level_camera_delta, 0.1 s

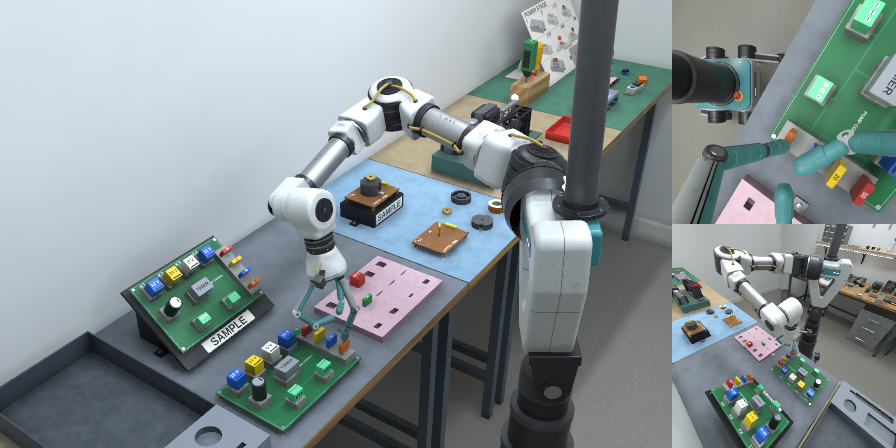R -3 1041 1277, 20 97 -15, -78 25 57, 8, tips 0 1 200, 14 8 146, -13 8 146. Base. Camera 1118, -1 52 86, 100 2 0

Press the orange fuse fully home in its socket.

R500501500500500500501t500500499i500501500m500500500 B500500500
